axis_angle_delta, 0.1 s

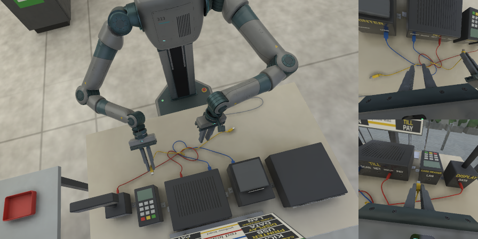R 680 -289 934, 82 2 -58, 1 -100 -2, 14. L 622 4 1004, 20 -27 -94, 17 -94 30, 26. Base. Camera 952 -88 2010, -42 0 -91, 22 97 -10

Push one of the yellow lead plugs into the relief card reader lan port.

right position: 1.0 -0.2 -0.9; rotation: -0.93 -0.10 -0.36 1.6; gripper: 0.0
left position: -0.2 6.3 0.4; rotation: 1.00 0.00 0.10 13.2
base: 0.0 0.0 0.0
